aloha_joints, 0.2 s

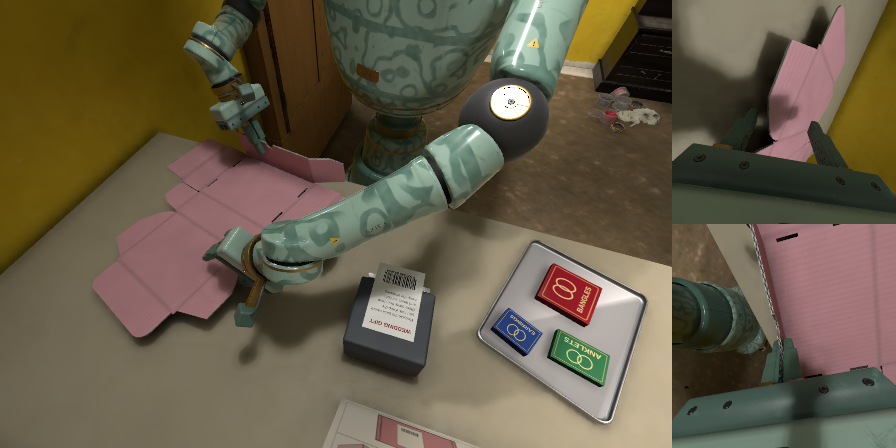R joints 26 32 -41 112 89 -109 -12, 373 -119 72, -3 36 -93, 100 9 0, 2. L joints 64 21 -82 51 125 -44 36, 606 68 55, 26 -67 -70, 25 -65 72, 70. Torso joints 370. Base. Camera 664 402 546, -42 -42 -81, -68 73 -3
[1.114, 0.360, -1.436, 0.883, 2.181, -0.770, 0.622, 0.64, 0.455, 0.557, -0.716, 1.948, 1.548, -1.896, -0.202, 0.02, 0.370, 0.000, 0.000, 0.000]

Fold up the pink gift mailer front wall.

[1.116, 0.306, -1.444, 0.849, 2.155, -0.752, 0.642, 0.64, 0.454, 0.557, -0.714, 1.946, 1.550, -1.892, -0.206, 0.00, 0.370, 0.000, 0.000, 0.000]
